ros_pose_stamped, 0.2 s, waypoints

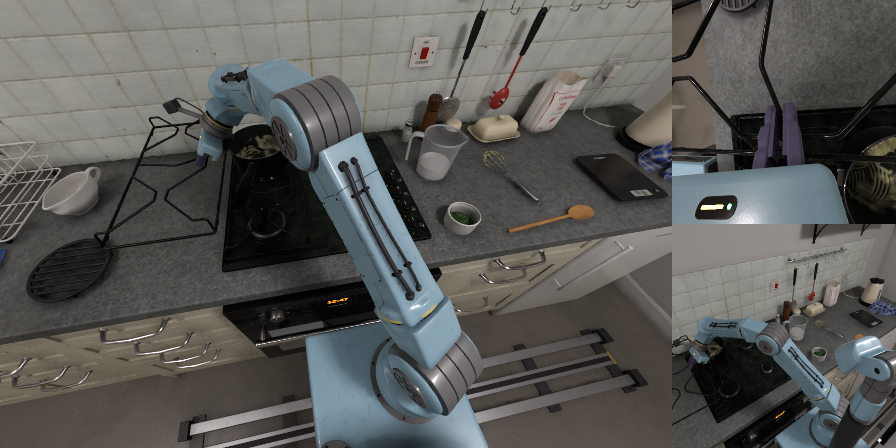R 581 406 193, -12 65 -75, 99 9 -9, 5. Base. Camera 13 171 596, 60 -11 -79, -19 -98 0
pose: {position: {x: 0.5813, y: 0.4061, z: 0.1931}, orientation: {x: -0.642, y: -0.679, z: -0.208, w: 0.289}}
gripper: {position: 0.0053}
base: {forward: 0.0000, left: 0.0000, turn_left: 0.000}

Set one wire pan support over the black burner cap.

pose: {position: {x: 0.5869, y: 0.3388, z: 0.1991}, orientation: {x: -0.641, y: -0.678, z: -0.210, w: 0.294}}
gripper: {position: 0.0000}
